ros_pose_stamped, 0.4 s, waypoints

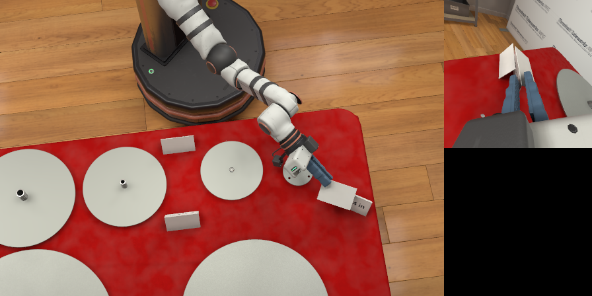R 737 -328 73, 92 -8 -38, 21 -71 67, 13. Camera 946 -968 1916, -24 27 -93, 79 62 -2
pose: {position: {x: 0.7369, y: -0.3280, z: 0.0729}, orientation: {x: 0.778, y: 0.291, z: 0.502, w: 0.241}}
gripper: {position: 0.0131}

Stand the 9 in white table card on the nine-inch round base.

pose: {position: {x: 0.7188, y: -0.3006, z: 0.0722}, orientation: {x: 0.778, y: 0.291, z: 0.502, w: 0.240}}
gripper: {position: 0.0103}
